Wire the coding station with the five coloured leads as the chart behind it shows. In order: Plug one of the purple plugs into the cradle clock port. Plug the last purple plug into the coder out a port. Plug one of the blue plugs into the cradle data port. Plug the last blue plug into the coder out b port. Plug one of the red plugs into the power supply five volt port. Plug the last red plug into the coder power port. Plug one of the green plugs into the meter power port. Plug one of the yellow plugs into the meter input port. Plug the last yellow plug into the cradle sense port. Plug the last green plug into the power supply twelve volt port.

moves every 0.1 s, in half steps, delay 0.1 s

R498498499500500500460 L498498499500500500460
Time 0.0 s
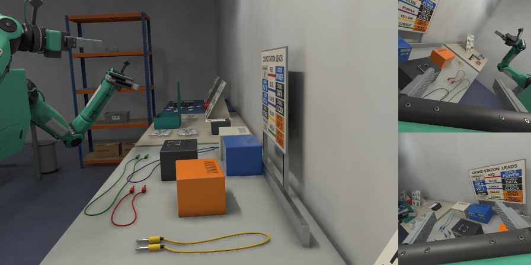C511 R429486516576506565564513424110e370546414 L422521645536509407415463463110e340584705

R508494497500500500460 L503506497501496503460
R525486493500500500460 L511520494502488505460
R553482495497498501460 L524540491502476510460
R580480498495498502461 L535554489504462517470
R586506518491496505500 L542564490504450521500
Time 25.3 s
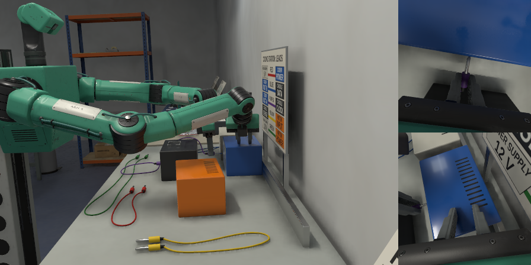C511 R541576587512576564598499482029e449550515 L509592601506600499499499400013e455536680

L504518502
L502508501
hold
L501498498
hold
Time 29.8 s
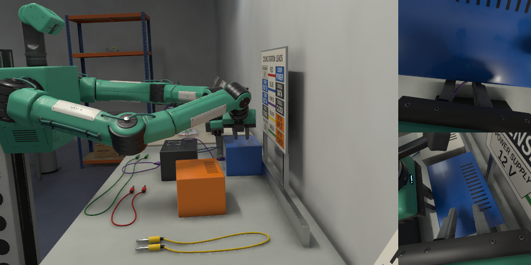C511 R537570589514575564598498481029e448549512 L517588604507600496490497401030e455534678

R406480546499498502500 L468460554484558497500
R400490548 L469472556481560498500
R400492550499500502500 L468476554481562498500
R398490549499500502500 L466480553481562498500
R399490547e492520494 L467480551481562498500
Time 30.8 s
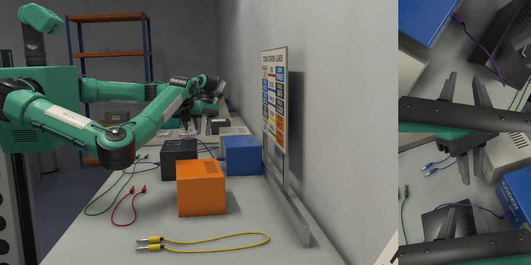C511 R491565611513577563598499481029e442557501 L502576631487592464409475469030e442538714

R479516508 L467498551482562496500
R490510502 L466498553481562498500
L466500553481562498500
L466504553481564498500
L466508553482564496500
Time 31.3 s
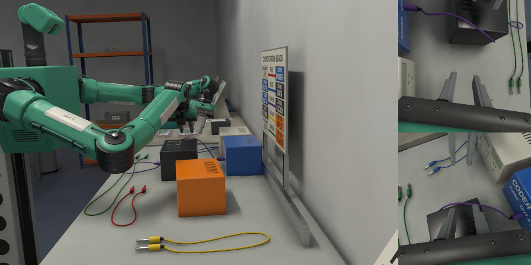C511 R488568613512577563598499481029e441560501 L493576644468586461406477527030e437542721

L467512555482562496500e492506509
L467518555481562498500e495486511
L467522555483562499500e496466514
L468526558484562497500e493462517
L466530557482562496500e494472513
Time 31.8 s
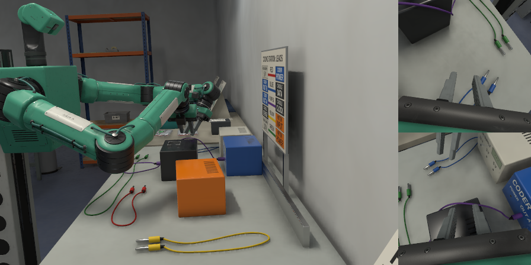C511 R488568613512577563598499482029e441560501 L485581659450581471436487576030e434540725

L467536555482558496500e495474511
L472542544486550498500e498478506
L477544532490540498500e500496500
L484540517494524499500e502512496
L489534506498512499500
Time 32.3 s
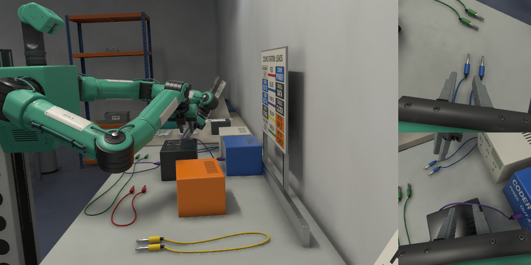C511 R488568613512577563598499482029e441560501 L478592671441579485475500597030e432534729

L495518502
L496506498500500500500
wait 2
L498498499
hold
R499500497 L496498498
hold
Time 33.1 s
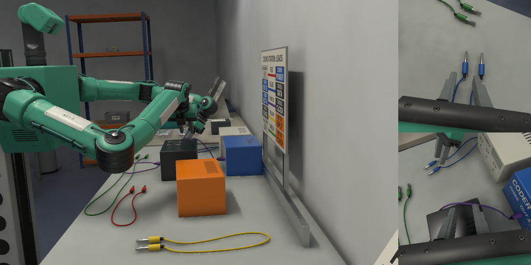C511 R488568613512577563598499482029e441560501 L478595672441579486477501597030e432536729

hold
hold
L493500497
L485506494500498500500
L475514491500492500500
L469518491500490500500
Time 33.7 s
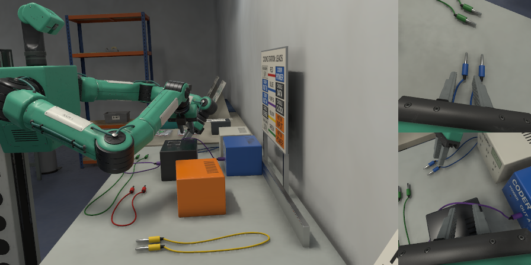C511 R488568613512577563598499482029e441560501 L476596671441579485477501597030e431537730

L473522492500492500500
L482524496
L490520498499498502500
L494512499
L494510498
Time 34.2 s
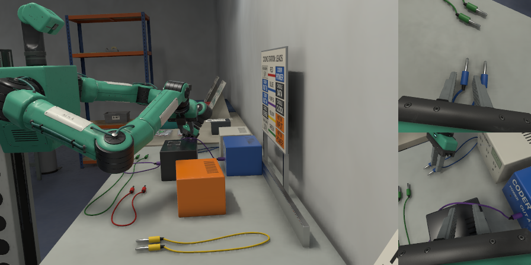C511 R488568613512577563598499482029e441560501 L471602670441579482471501596030e428539732

L494508498
L496504498
L498500499
L498500499503500499470
hold
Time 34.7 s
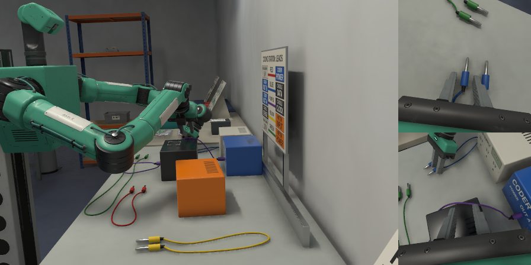C511 R488568613512577563598499482029e441560501 L471604670441578481471501596030e428540732

L499498497500500500500
hold
hold
hold
L497478497
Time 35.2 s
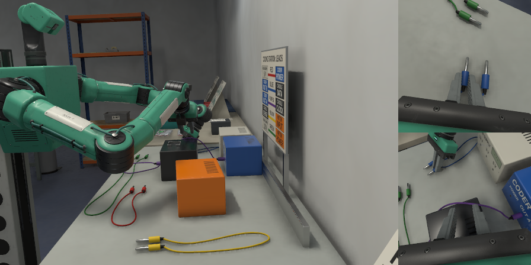C511 R488568613512577563598499482029e441560501 L471604670441579482471500596012e428540732

L495454491500496500500
L491432481501480498500
L487422470500462500500
L484420461498448499500
L483426453498440499500
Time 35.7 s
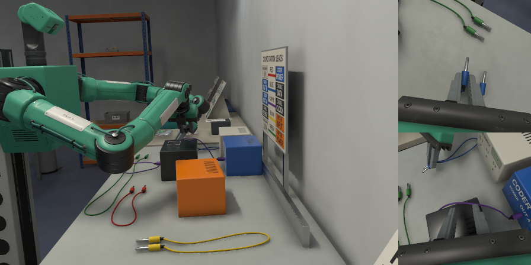C511 R488568613512577563598499482029e441560501 L469592667444579475458500591012e425536736

L482432451497438501500e461478535
L483436453499438502500e462476532
L485440454499438502500e460474533
L487444455498436499500
L487452455498436499500
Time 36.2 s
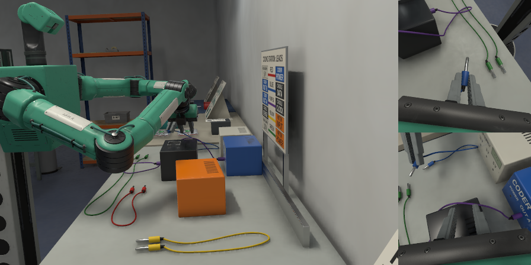C511 R488568613512577563598499482029e441560501 L465575655466579449417500556012e414530745

L485458454498436499500
L482470451498436499500
L481480448500436500500
L480490446500436500500
L478496445498436499500
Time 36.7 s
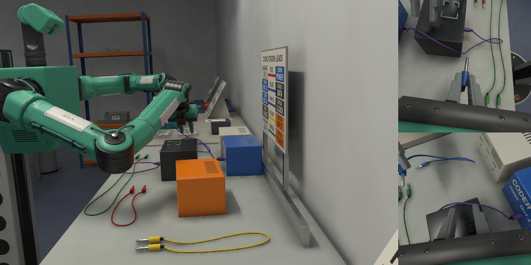C511 R488568613512577563598499482029e441560501 L462566643500579438400501501012e405526751

L478498445498436499500
L477500447499436502500e538482477
L477502448499436502500
L476510450500436500500
L478520451500436500500
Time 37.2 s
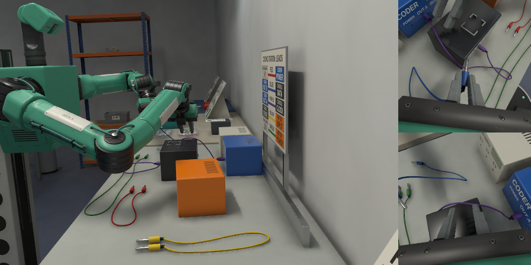C511 R488568613512577563598499482029e441560501 L456566629533579448415500447012e411522747

L479528454498434499500
Re500500500 L480536456498434499500e605528395
L477542457498436499500
L476548459500438500500
L476554459500440500500
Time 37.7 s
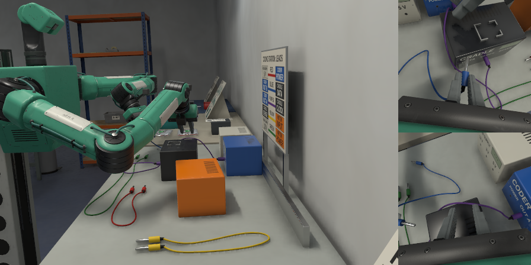C511 R488568613512577563598499482029e441560501 L451575618556578473457500410012e437528724

L484552467500448500500e556554381
L491548474500460500500e537530411
L500540485500474500500e522500444
L504532491500486500500e514480467
L503518497e506480487
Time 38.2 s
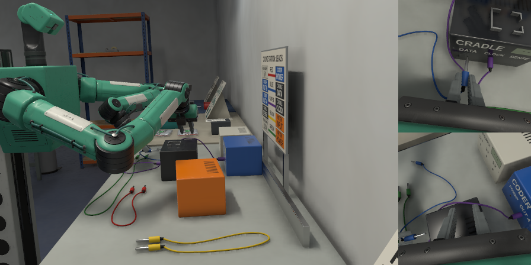C511 R488568612512577563598500482029e441560501 L448587610562578497496500400012e450538696

hold
hold
hold
R498506499 L500504500
R498516499499500502500 L504512500
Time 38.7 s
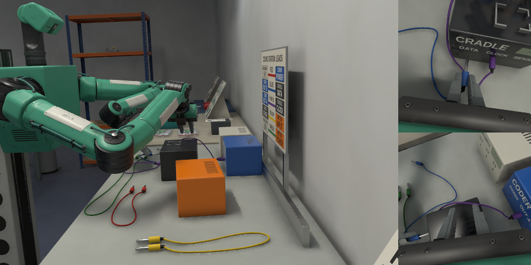C511 R488568613512577563598499482029e441560501 L449590610562578499499500400012e451535694

R497526501 L509520500502500501500
R499528502 L511522500
R497524501 L509518500
R498520499 L506512501
R496518498e497520501 L506504501
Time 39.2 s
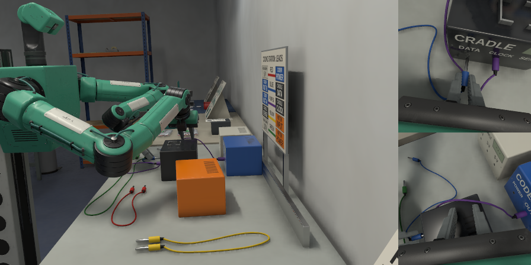C511 R488574613511577563598500482029e439562500 L451595610562578499498500400012e451538695

R496518498e497520501 L511500500
R496524500e497516501 L515498500
R494528499 L515498500
R494530499 L509500500
hold
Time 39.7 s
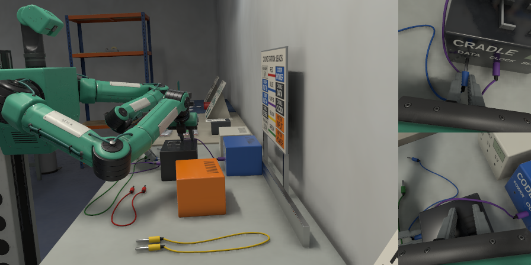C511 R488575613513575564598499481029e439565500 L454595610562579499498501400012e451538696

hold
hold
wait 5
L506498501
L513498501
L520498500
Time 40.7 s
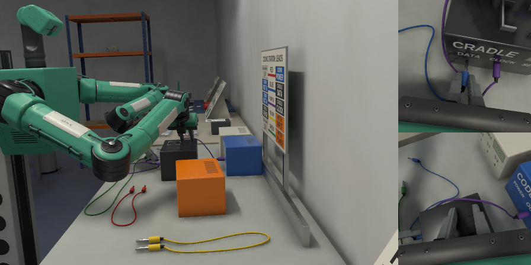C511 R488575613513575565598499481029e439565500 L455596610562579499498500400012e450538697

L522498501
L524498500
L524498500
L526498500
L526498500499498497500
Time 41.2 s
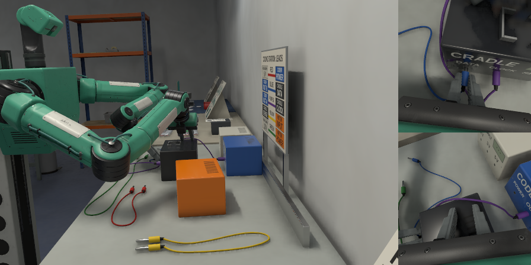C511 R488575613513575565598499481029e439565500 L459596610561579499498501400012e450538698

L522498501
hold
hold
L506498501
L502500501499500497518
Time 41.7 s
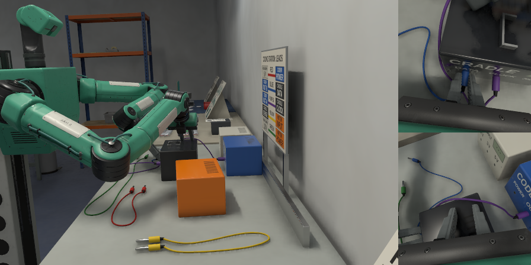C511 R488575613513575565598499481029e439565500 L461596610561580499499500400012e450538699

hold
L499500502501500498500
hold
R496526500495498502500 L497496501
R501502498497500501500 L488484502
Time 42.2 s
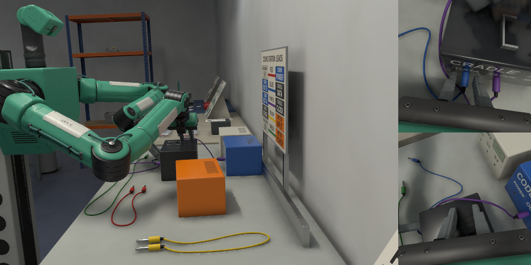C511 R488575613513575565598499481029e439565500 L461596610562579499499500400030e450538699

R509474495 L479468508501502503500
R531454485500500500500 L472456534505508513500
R548448475 L473456562510516522500e469446580
R570466465498500499500 L482472590512522532500
R588478458 L496488605514526537500
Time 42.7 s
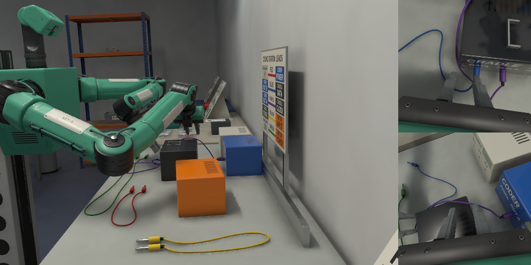C511 R495568609512575565598500481029e441561500 L456587619553585499491504401030e447531707

R599488454497500501500 L504498611515528541500
R600490452 L506498607515530541500
R598488451 L504498606517530542500
R596488450498500499500 L502496606517530542500e440480559
R590490454 L502496606517528542500e452482545
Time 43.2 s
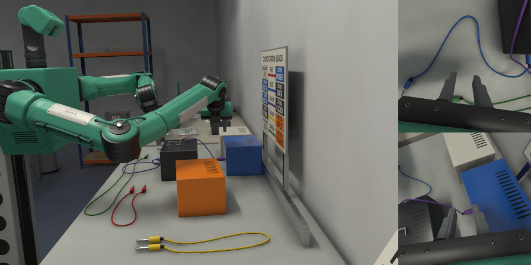C511 R521565596512576564598500482029e445553504 L457586647518598502463509408030e427524734

R581494459 L503494608517528542500e462492532
R565502467 L503496608516528539500e470496524
R548518475498500499500 L502502606514526537500e474500519
R531518483 L501514588513522530500
R517516490 L498530565511518524500
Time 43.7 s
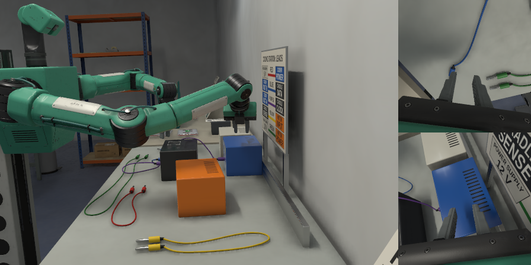C511 R539566588511577563598501483029e450545514 L458586675485598515440503420030e416521744

R507508494 L497534536509512515500
L497532516
R496500498 L498518504
hold
hold
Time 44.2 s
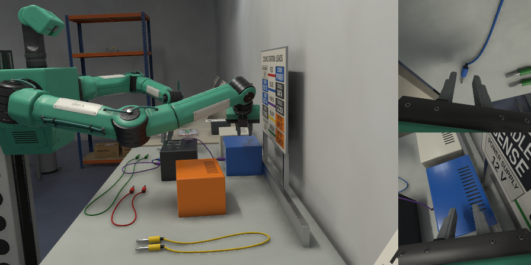C511 R541568587511577563598500482029e451545516 L458593682478595520434501425030e415524745

L497498497500500500500
L497500497
L498506499
L497514501500502500500
L497526503500504500500
L494536504501506503500
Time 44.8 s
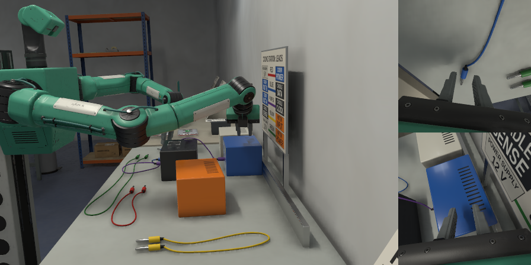C511 R541568587511577563598500482029e450545516 L458596682478595520433500425030e415525745

L489536506
L483528508
L486518507
L489512504
L492508503
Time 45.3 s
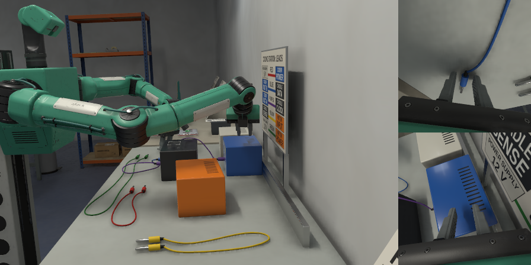C511 R541568587511577563598500482029e450545516 L456603684477595521432500427030e414528745

L492508503
hold
hold
L496500498500500500470
hold
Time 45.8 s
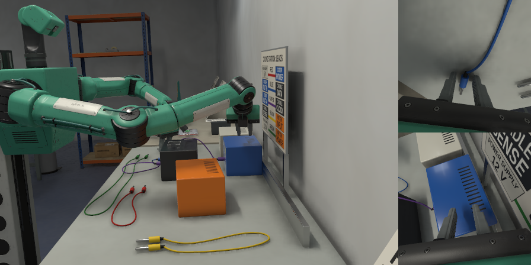C511 R541568587511577563598500482029e450545516 L455605685477595521432500427029e414529746

hold
hold
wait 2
L497478497
L500452489500502500500e508480497
Re501498507 L506430472503514497500e525468483
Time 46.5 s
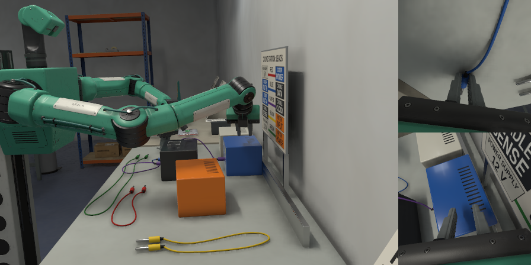C511 R541568587511577563598500482029e450545516 L455602684477595521432500427013e413528746

L513422451508530497500
L521432433512544497500
L526446420515552496500
L526460415516556494500e581466420
L526464415516556494500e572442414
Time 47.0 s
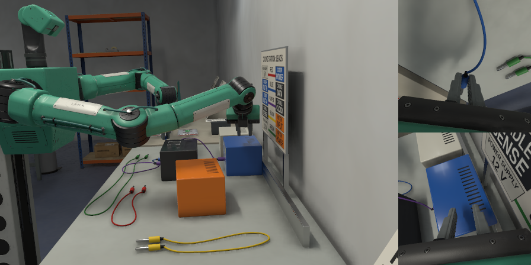C511 R541568587511577563598500482029e450545516 L460586669490593535411508454013e425520736

L527464418514556493500e563438410
L526466420514558493500e552434411
L525466422514558493500e543442416
L525468423516560494500e537452416
L525468423516558494500
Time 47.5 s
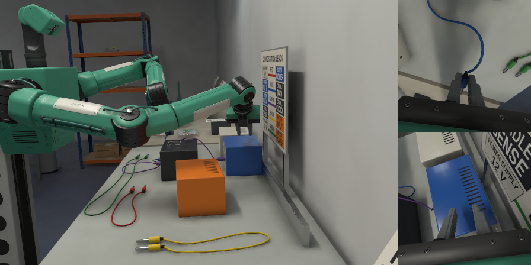C511 R541568587511577563598500482029e450545516 L467577649517587546402516506013e441504714

L526468424514558493500
L525466423515560491500
L525468422517560492500
L525468422516558494500
L526468420514558493500
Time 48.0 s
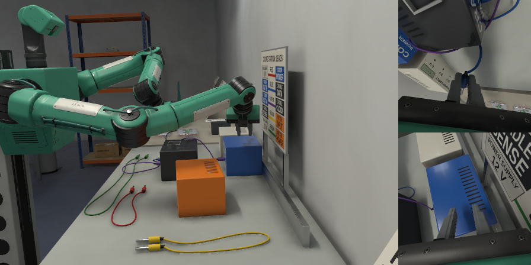C511 R541568587511577563598500482029e450545516 L474570629546579541420517558013e447496695

L529472419514560493500
L534474417514560493500
L542482418514558493500
L549488417514556493500e510508467
L557496418514554493500
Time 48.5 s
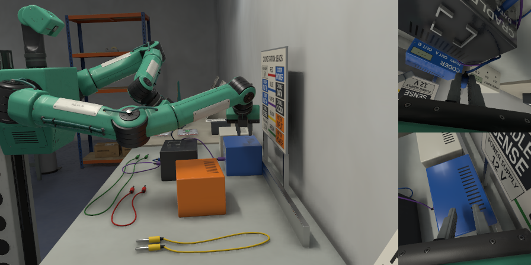C511 R541568587511577563598500482029e450545516 L484564607567571521462509592013e448491683

L561504420514552493500
L557512429511544494500
L548518440506532496500
L534524458503518499500
L521524476500508500500
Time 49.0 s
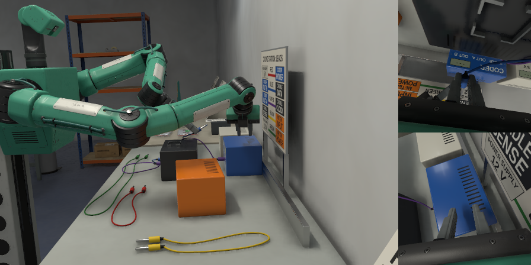C511 R541568587511577563598500482029e450545516 L498566588574567501499500600013e451494675

L508514491
L501504498
hold
hold
hold
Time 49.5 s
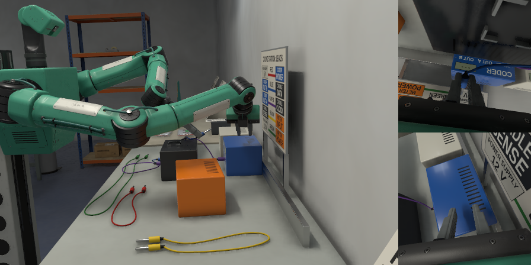C511 R541568587511577563598500482029e450545516 L500569586574567499501500600013e452497672

hold
hold
L497498503
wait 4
R495506502500502500500 L506502502500500504500
R495516502501504498500 L514508504501500513500
R495526502 L524516504500500530500
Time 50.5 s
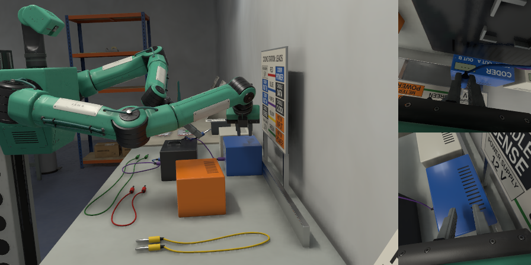C511 R541568587511577563598500482029e450546515 L501570586573568499501500600013e452497672

R496528500 L531520505501502544500
R496526500 L531524505499502552500
R496520500 L526530505498502554500
R496518500 L516544503499502541500
R496518500 L506558502501502527500
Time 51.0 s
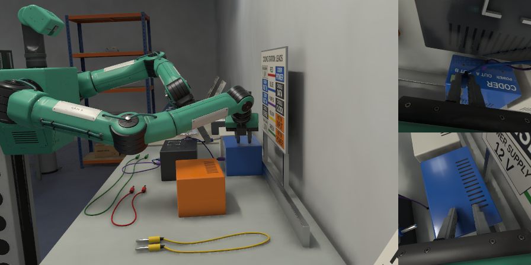C511 R540575587513577563598500480029e449550514 L508576587543590499502500600013e454504673

R493522501 L499566502
R493528501 L501564503
L502558501
L502548501500500500500
L502534501
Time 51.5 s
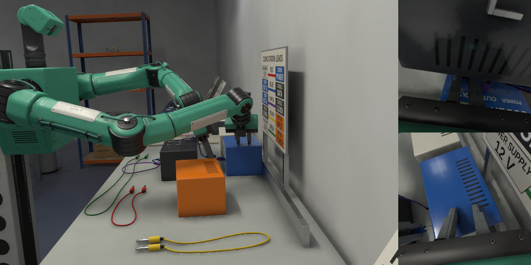C511 R540576587514575564598499480028e449551513 L509591587532595500502500600013e456514670

L502520501
L503508499
hold
L500500500
hold
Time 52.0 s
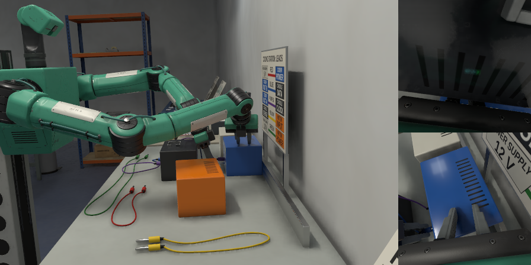C511 R540576587514575565598499480028e449551514 L510597587531595500502500600013e456518669

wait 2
L504498502
L508498501
L511498500
L511500500
L513500501
